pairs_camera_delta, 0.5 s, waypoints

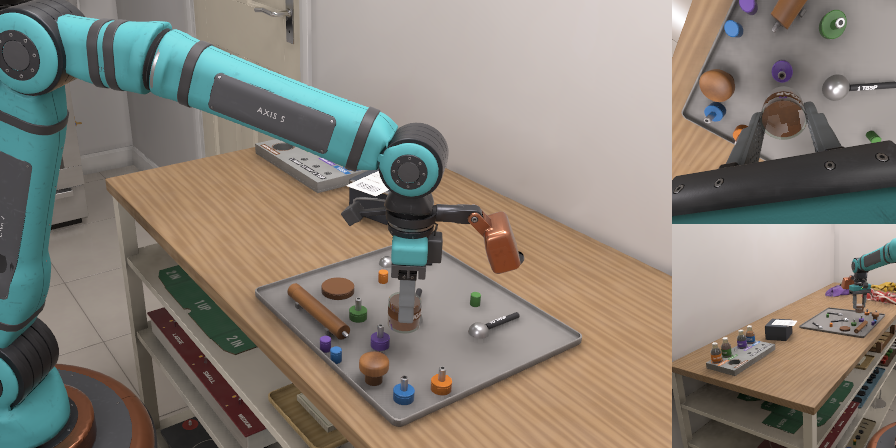R 103 116 1120, -1 90 44, 10 -43 90, 47. Base. Camera 680, 0 -90 -44

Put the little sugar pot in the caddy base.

position x=-60 y=-106 z=+179 rotation rx=+0.2 ry=-2.9 rz=-1.8 grip=-11 | base forward=+0 left=+0 turn_left=+0.0
